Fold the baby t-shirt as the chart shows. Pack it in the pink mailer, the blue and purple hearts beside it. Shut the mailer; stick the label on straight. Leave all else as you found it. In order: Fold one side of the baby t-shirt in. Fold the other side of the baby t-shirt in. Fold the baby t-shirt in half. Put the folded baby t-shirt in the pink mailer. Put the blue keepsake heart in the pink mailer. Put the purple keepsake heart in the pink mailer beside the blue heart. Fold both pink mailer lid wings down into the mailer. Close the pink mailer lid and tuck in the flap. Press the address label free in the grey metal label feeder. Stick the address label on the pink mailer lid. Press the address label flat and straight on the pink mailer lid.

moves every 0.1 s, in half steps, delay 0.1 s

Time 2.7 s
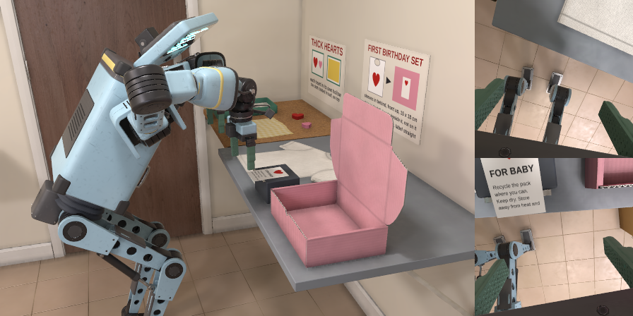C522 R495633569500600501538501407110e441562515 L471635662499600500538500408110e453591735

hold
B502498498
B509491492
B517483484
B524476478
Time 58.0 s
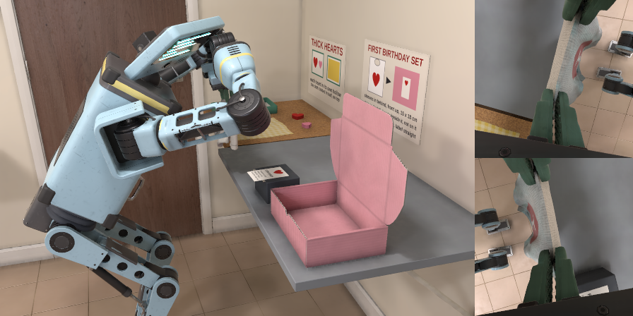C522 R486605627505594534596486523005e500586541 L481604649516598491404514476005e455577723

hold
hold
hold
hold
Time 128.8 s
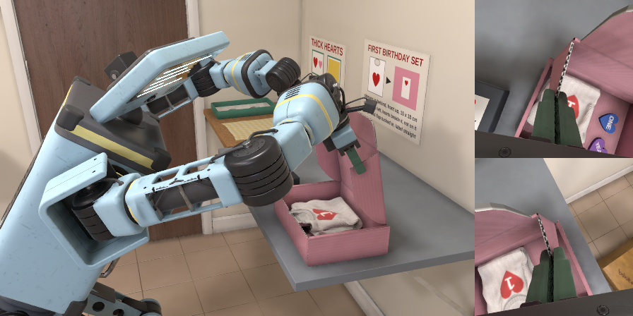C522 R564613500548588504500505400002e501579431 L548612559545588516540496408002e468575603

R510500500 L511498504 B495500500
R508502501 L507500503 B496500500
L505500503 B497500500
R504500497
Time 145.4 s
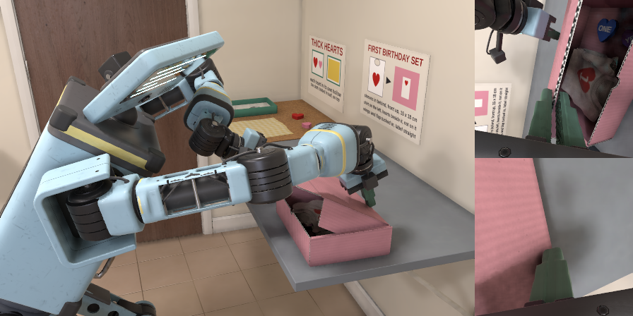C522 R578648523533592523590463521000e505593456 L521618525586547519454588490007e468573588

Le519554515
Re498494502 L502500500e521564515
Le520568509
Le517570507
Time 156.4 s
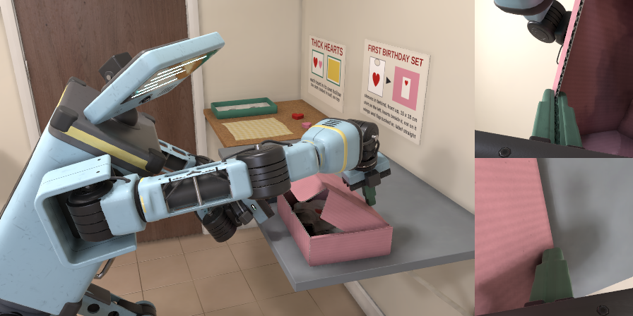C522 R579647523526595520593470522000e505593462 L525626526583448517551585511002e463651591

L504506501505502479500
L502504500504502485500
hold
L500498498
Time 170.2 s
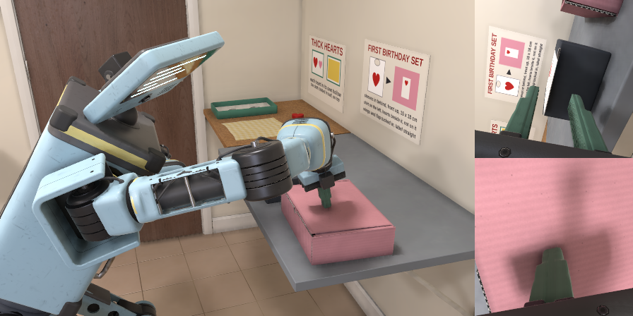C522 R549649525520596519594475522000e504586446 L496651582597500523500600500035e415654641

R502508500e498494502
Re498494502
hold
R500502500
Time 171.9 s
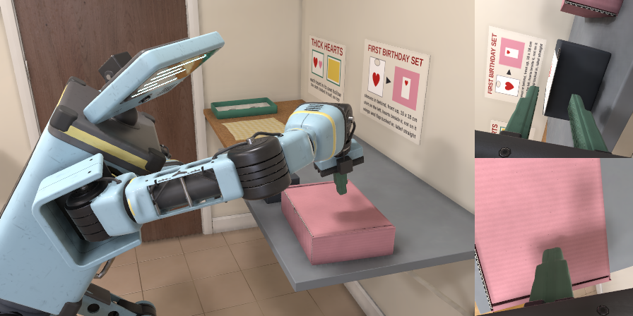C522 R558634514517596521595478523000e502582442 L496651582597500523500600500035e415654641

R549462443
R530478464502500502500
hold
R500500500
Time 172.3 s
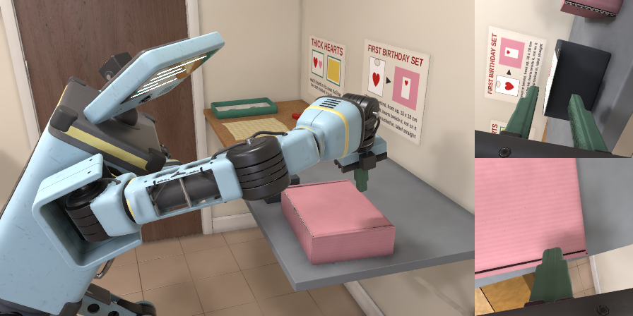C522 R567627505516596522595479523000e502582440 L496651582597500523500600500035e415654641

L500500500
L502500500500500500497
L508496501
L517494503
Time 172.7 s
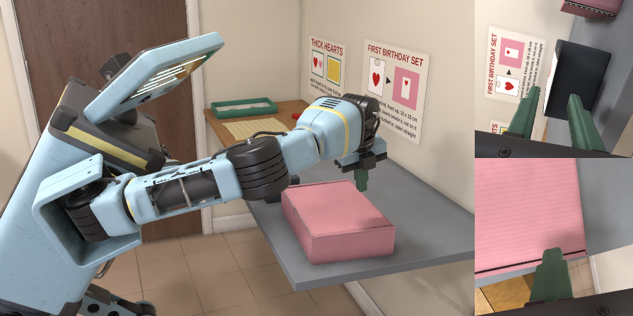C522 R567627505516596522595479522000e502582440 L497651582597500523500600500032e415654641

L521494505
L523494504500500498492
L525498506
L528500507500500500496
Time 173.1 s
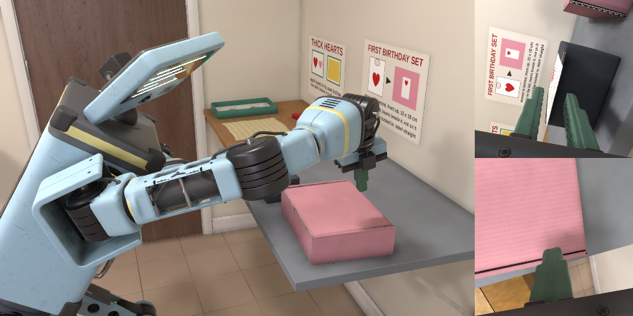C522 R567627505516596522595479522000e502582440 L501650583597500523500600500024e417654640

L525500506
L519500505
L511500504
hold
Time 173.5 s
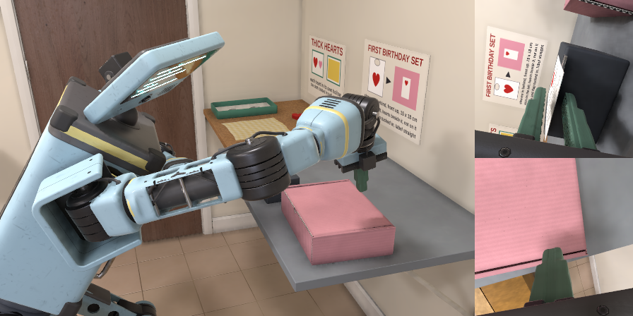C522 R567627505516596522595479522000e502582440 L506650584597500523500600500020e419653640

L500500500
L500500500500500500493
hold
L500500500
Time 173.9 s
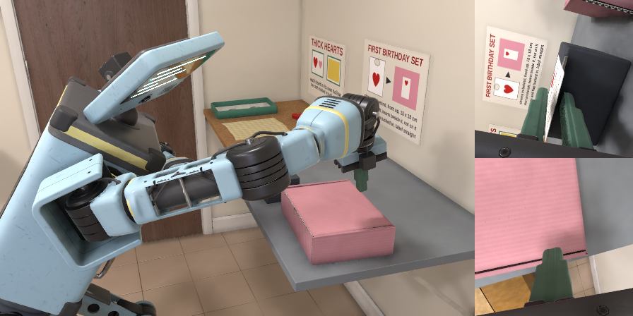C522 R567627505516596522595479522000e502582440 L507650585597500523500600500013e419653640

hold
L500500500500500500487
hold
hold
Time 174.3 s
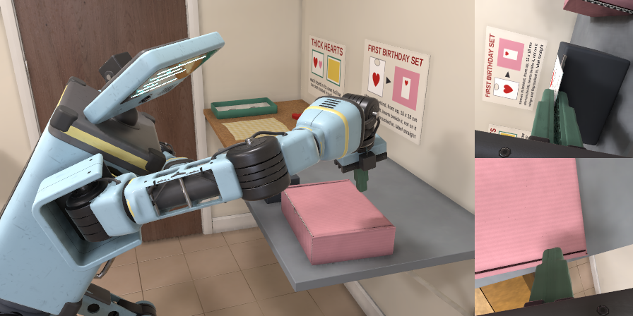C522 R567627505516596522595479522000e502582440 L507650585597500523500600500003e419653640

hold
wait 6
L498494498
L496492499
R500500500 L493488497
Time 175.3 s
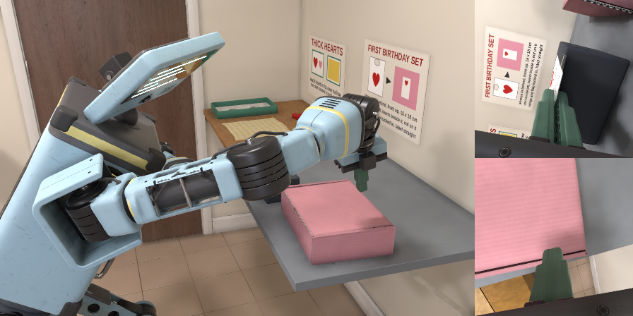C522 R567627505516596522595479522000e502582440 L507650585597501523499600500003e419653640

L491484497e505492503
L489482496
L489480496
L489480496
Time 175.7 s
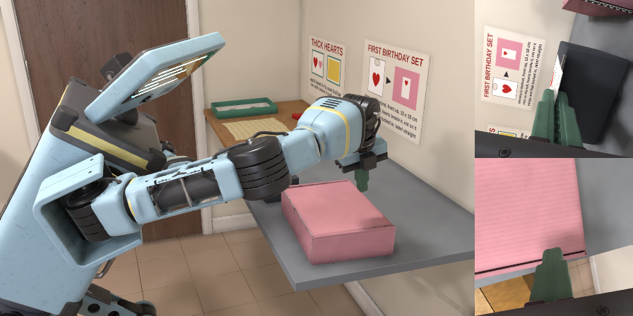C522 R567628505516596522595479522000e502582440 L506650585597502523498600500003e420652641

L491478495
hold
hold
hold
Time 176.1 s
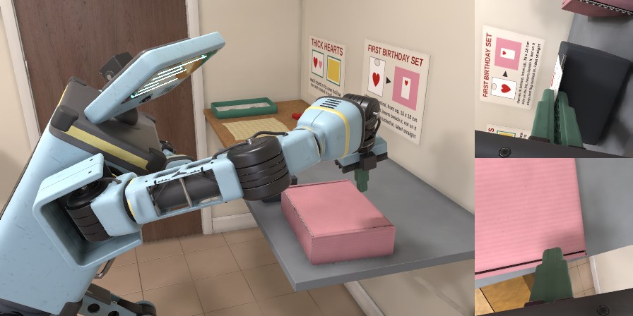C522 R567628505516596522595479522000e502582440 L505649584597503523497600500003e420652641

L500486498
L502490498
L504494499
L506498501
L508500501
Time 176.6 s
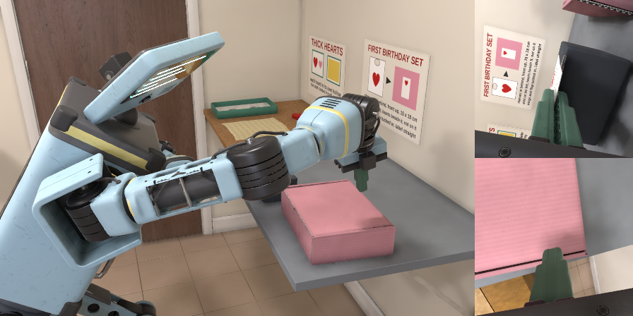C522 R567627505516596522595479522000e502582440 L505649584597503523497600500003e419652641

L511502502
L513504504
L511506504
hold
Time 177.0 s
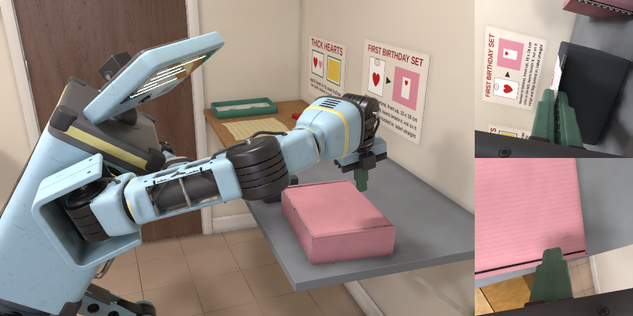C522 R567627505516596522595479522000e502582440 L506650584597501523499600500003e419653640

hold
hold
L507500503498500500510
L507500503498500500506
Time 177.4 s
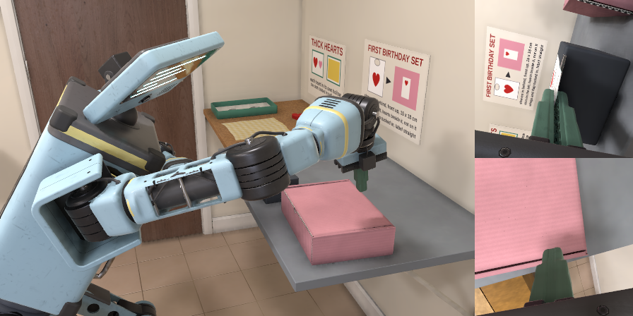C522 R567627505516596522595479522000e502582440 L506650584597500523500600501003e419653640

L507502503
hold
L500504500500500500508
hold
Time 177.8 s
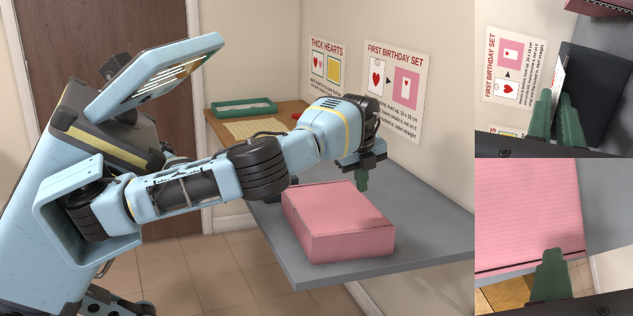C522 R567627505516596522595479522000e502582440 L507650585597500523500600500008e419653640

hold
hold
L496500499
L493500497
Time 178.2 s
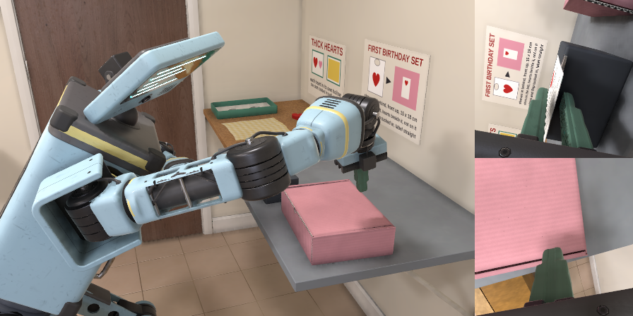C522 R567627505516596522595479522000e502582440 L507650585597500523500600500016e419653640

L491498497
L491498497
L494500499
hold
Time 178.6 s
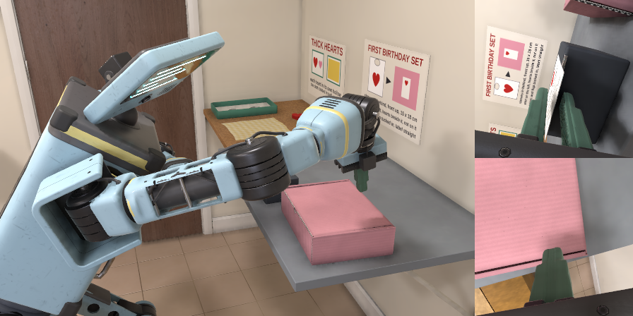C522 R567627505516596522595479522000e502582440 L505650584597500523500600500016e419653640

hold
L500498500500500500484
hold
hold
hold
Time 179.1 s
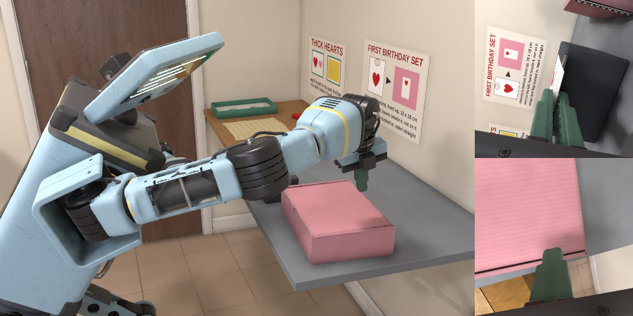C522 R567627505516596522595479522000e502582440 L505650584597500523500600500000e419653640

hold
hold
hold
hold
hold
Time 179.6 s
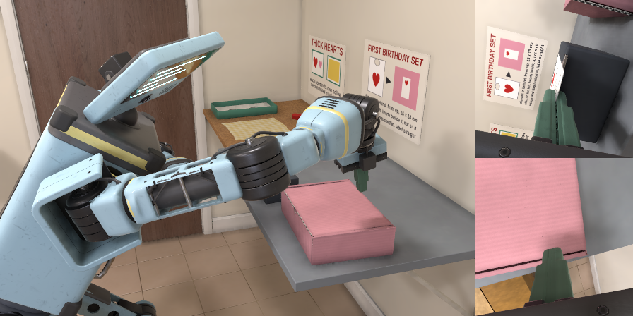C522 R567627505516596522595479522000e502582440 L505650584597500523500600500000e419653640

hold
L498500500
L496496501
L496494501
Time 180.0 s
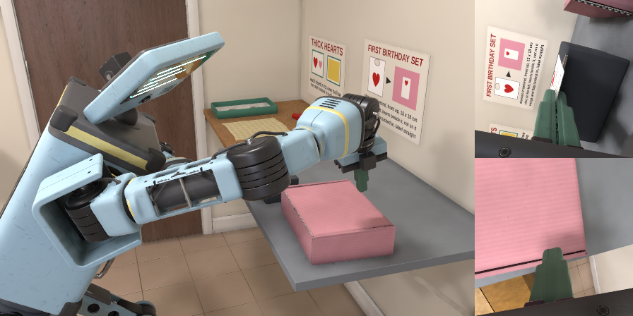C522 R567627505516596522595479522000e502582440 L505650584597500523500600500000e419653640

L496494499
L498494498
L498494498
L496494499
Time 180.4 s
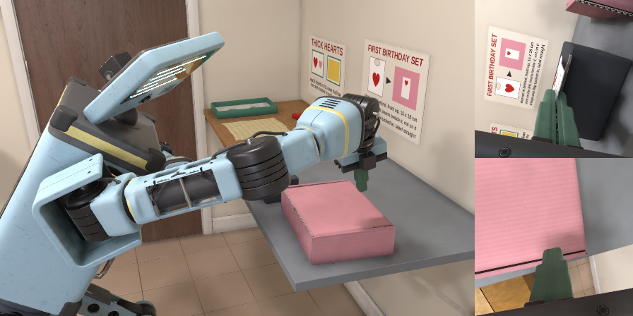C522 R567627505516596522595479522000e502582440 L504649584597500523500600500000e418653640

L496494499
L496496499
L496496499
hold
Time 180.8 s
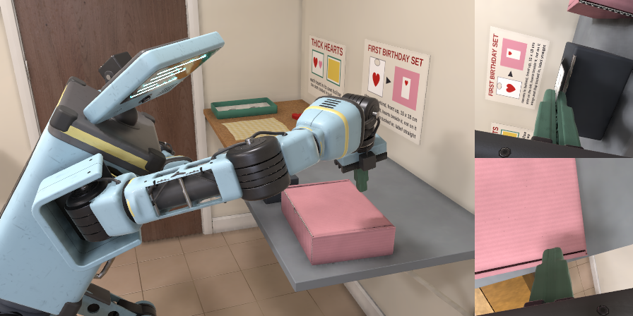C522 R567627505516596522595479522000e502582440 L503647584597500523500600500000e418653641

hold
hold
L502492500
L504486497
L505484495
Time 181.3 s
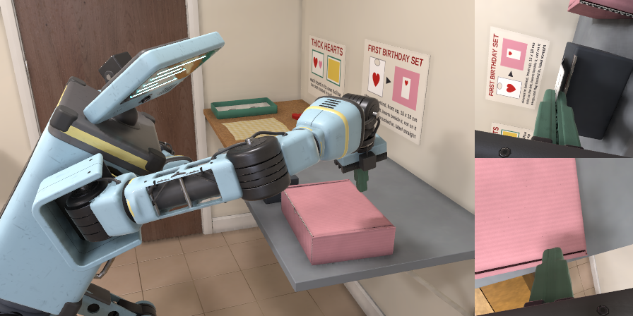C522 R567627505516596522595479522000e502582440 L503647584597500523500600500000e419653641

L505484495e514492500
L506484497
L506484497
L504484497
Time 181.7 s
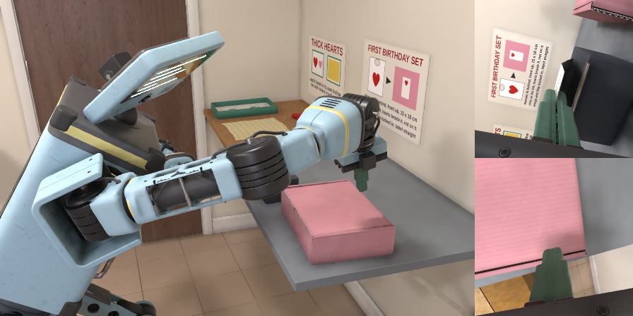C522 R567627505516596522595479522000e502582440 L504643583597500523500600500000e421651640

L503484495
L503484495
L504484497
hold
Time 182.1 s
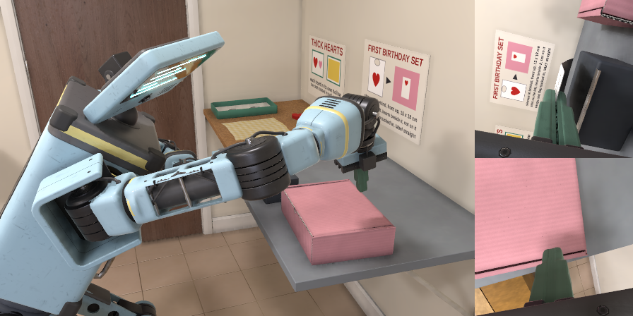C522 R567627505516596522595479522000e502582440 L505640582597500523500600500000e424651639

L502498500
hold
hold
L512496476500502502500
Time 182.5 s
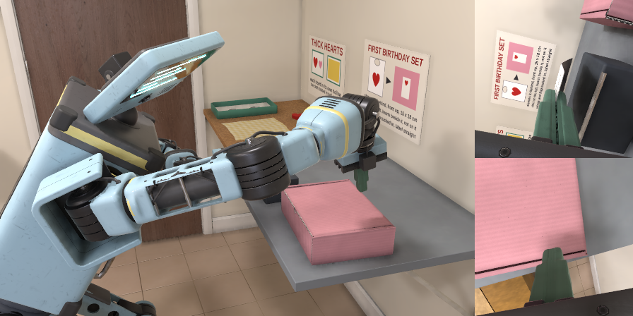C522 R567627505516596522595479522000e502582440 L505638582597500523500600500000e424651639

L526492453
L531492444499502504500e559514455
L531494446499504504500e555508456
L530494450501504504500e549506457
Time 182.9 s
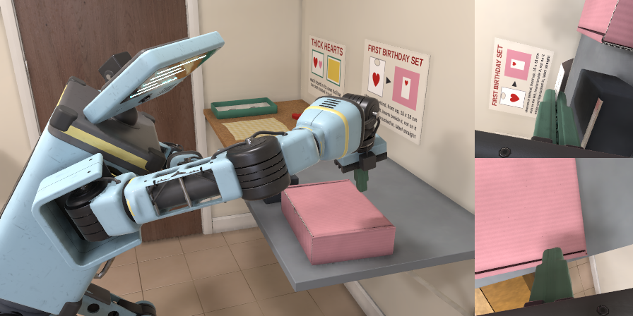C522 R567628505516596522595479522000e502582440 L510637573598502522498600500000e433653632

L530496450e545506454
L532494448498502502500e543504454
L532496450499504504500
L533498454499504504500
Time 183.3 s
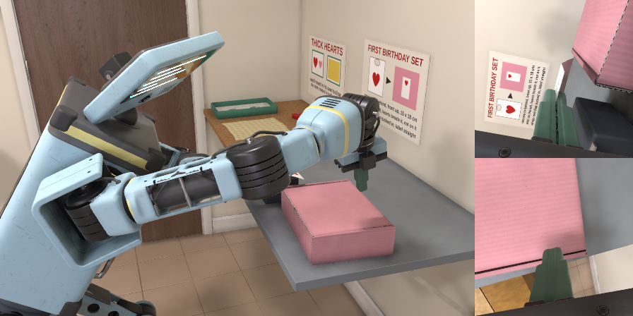C522 R567627505516596522595479522000e502582440 L517636562598504520496600499000e443654622

L533498454499504504500
L533500454
L533500456501502504500
L533500456499504504500e530490462
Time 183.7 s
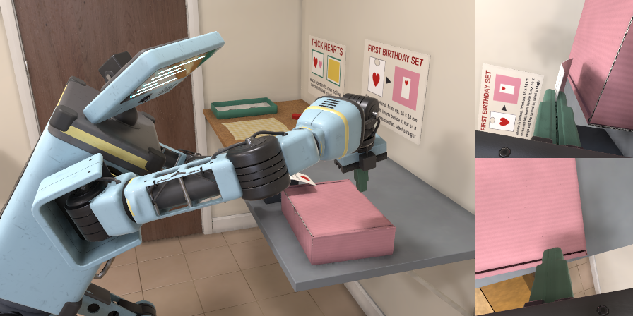C522 R567627505516596522595479522000e502582440 L524636552598507518493600499000e451655612

L533500458499504504500
L534500460499502504500
L534500460499502504500
L534500460501504506500
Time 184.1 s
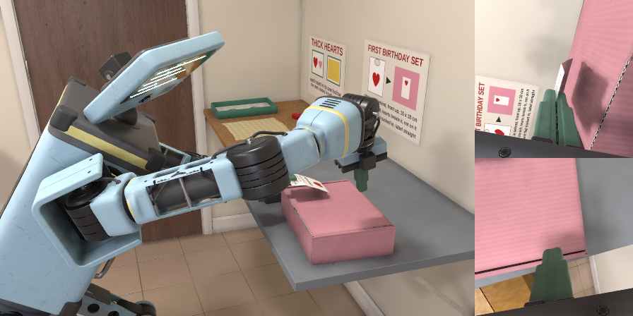C522 R567627505516596522595479522000e502582440 L532636543598511516489599498000e457653604

L534500462501504506500
L534500462499504504500
L536502461499502504500
L536502463499502504500e521482466
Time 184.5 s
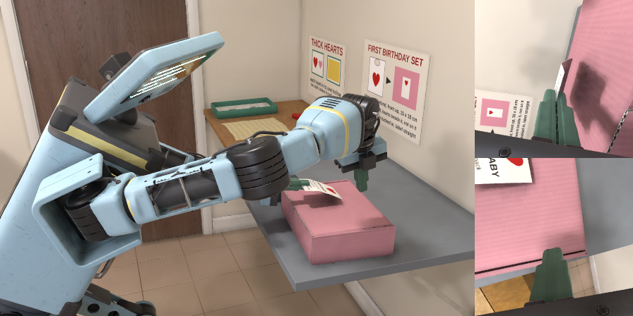C522 R567627505516596522595479522000e502582440 L540636534598515513485599498000e461651595

L533500468499504504500
L519500481
hold
L500500500
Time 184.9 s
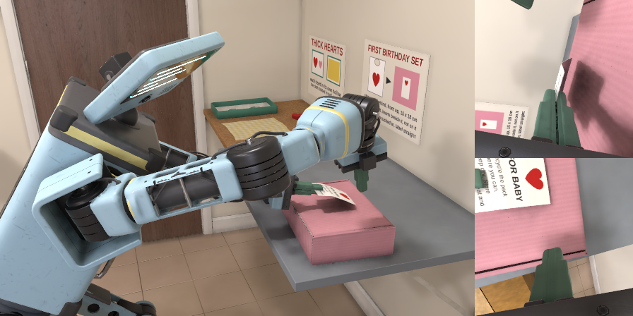C522 R567627505516596522595479522000e502582440 L547636527598517512483598498000e465648589

hold
R500500502
R499504518 L502504500
R496506537498500498500 L504506501
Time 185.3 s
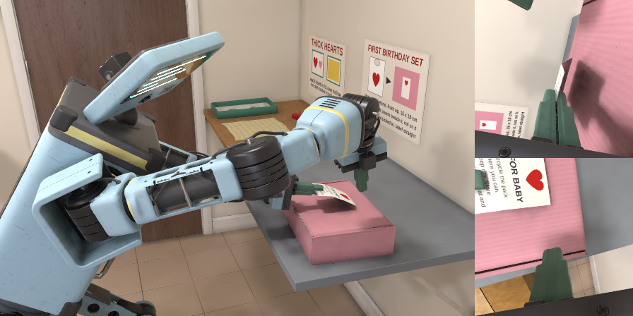C522 R567627505516596522595479522000e502582440 L547636527598517511483598498000e465648589

R497508543 L504508501
R497510541 L502510502500498500500
R496512537500500498500e500498526 L500510500
R496512533 L500510500
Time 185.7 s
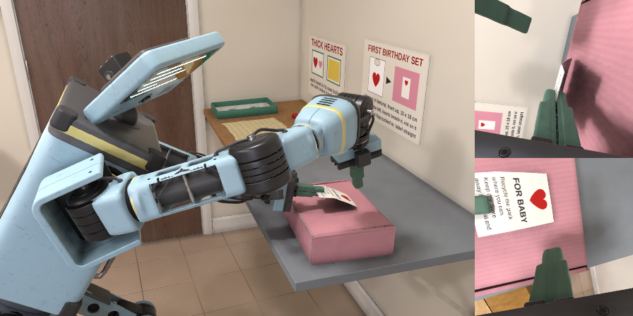C522 R566629514516596521595479523000e503583447 L547638528598517512483598498000e464649589

R495512531500500498500 L500510500
R497514529 L500510500
R496516527500500498500 L500508500
R496518523 L498508500
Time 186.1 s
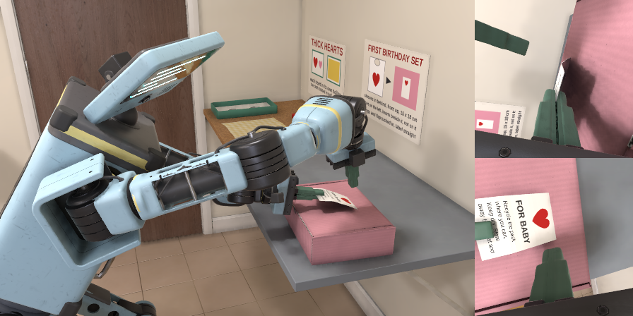C522 R565632521518596521595477523000e503583452 L547640528598517512483598498000e464650588

R495520521498500498500 L498510500
R495520521 L498510498
R495522521500502498500 L496510499
R497524519 L496508499
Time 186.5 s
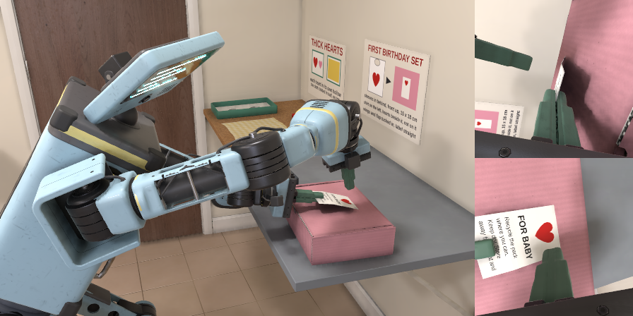C522 R564636526519596520594477523000e504585456 L547642528598517512483598498000e463651588

R496526515 L496508501
R498524511498500498500 L494510501
R499514506
hold
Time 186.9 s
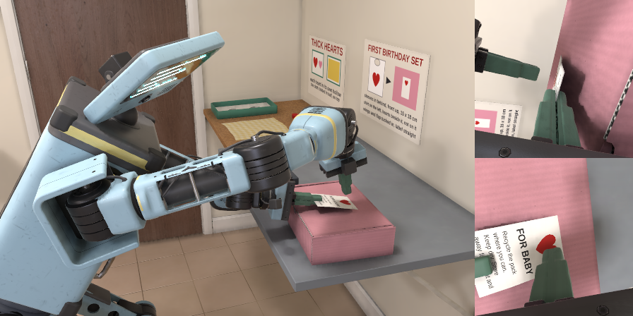C522 R563642529520596519594476522000e504587458 L546644528598517512483598498000e462652589

hold
R500502500
Re498494500
R500500500
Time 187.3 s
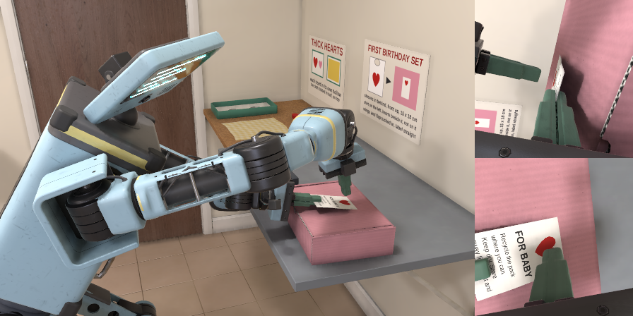C522 R563643530520596519594476522000e504587458 L546645528598517512483598498000e462652589

hold
R500504500
R500514500
R498518498
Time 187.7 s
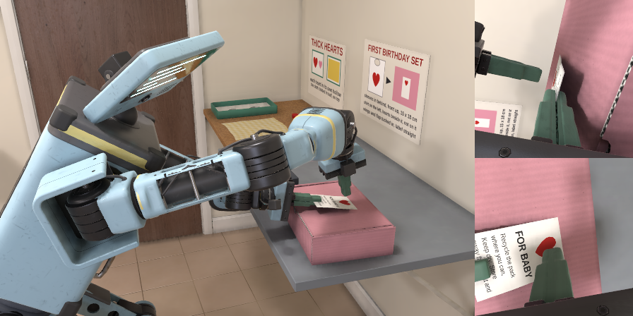C522 R563643530520596519594476522000e504587459 L546645528598517512483598498000e462652589

R498518498
R500516500 L500500498
R500516500
R500512500
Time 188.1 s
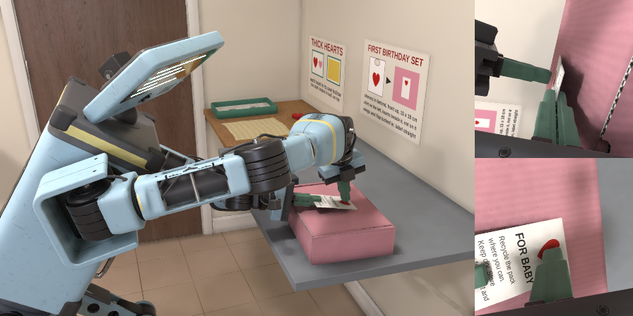C522 R563647530520596519594476522000e505589458 L546645527598517512483598498000e462652589

R500508500
R500508500
R500508500
R500506498
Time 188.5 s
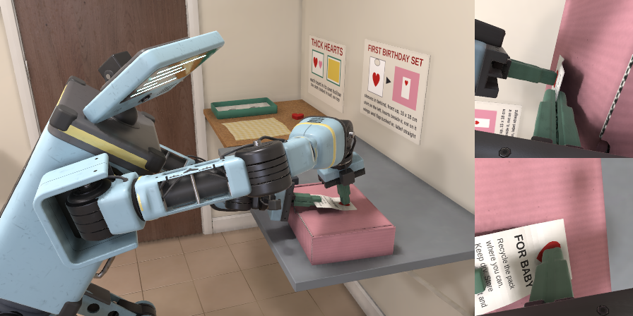C522 R563649530520596519594476523000e505590458 L546645527598517512483598498000e462652589

hold
R500502500
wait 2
R500502500 L500498500500500500513
L500496500
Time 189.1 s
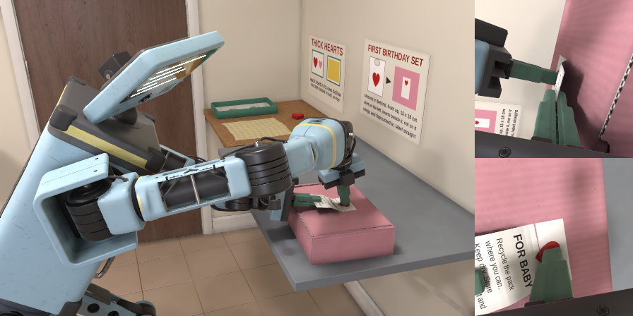C522 R563649529520596519594476522000e505590458 L546645527598517512483598498000e462652589

hold
L500498500
L500498500
hold
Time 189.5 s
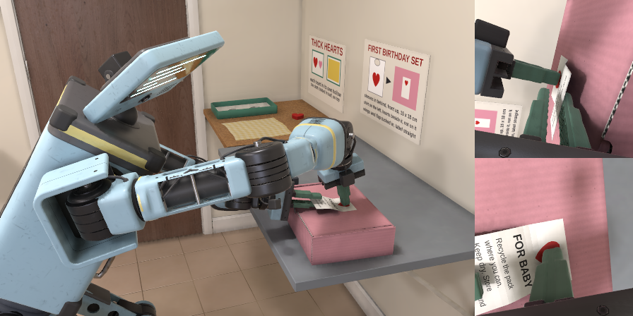C522 R563650529520596519594476522000e505590458 L546644527598517512483598498013e462652589

L498498500
L496498501
L492498499
L487498498
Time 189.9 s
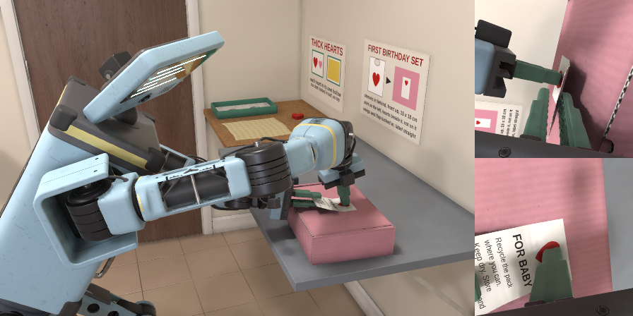C522 R563650529520596519594476523000e505590458 L545644527598517512483598498013e462652589

L484498499
L479498497
L475500498
L473500496
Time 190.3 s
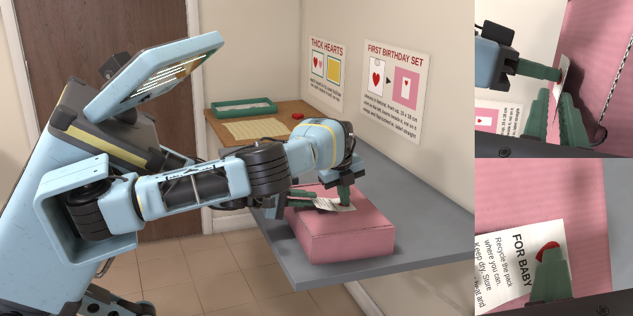C522 R563650529520596519594476523000e505590458 L541643527598517512483598498013e461653589

L471500497
L471498497e498504502
L481498497e502500502
hold
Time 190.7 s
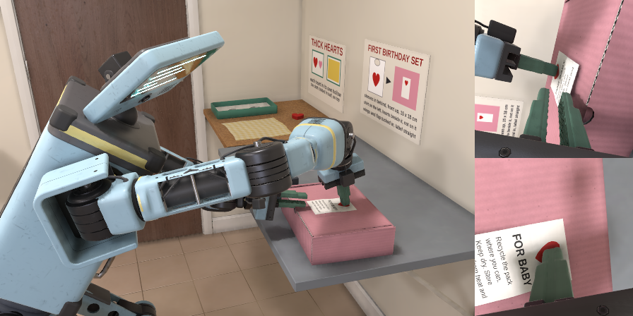C522 R563650529520596519594476523000e505590458 L535643526598517512483598498013e460654590

hold
hold
R500494500 L483492505500500500506
R498486500 L465484510500500500511
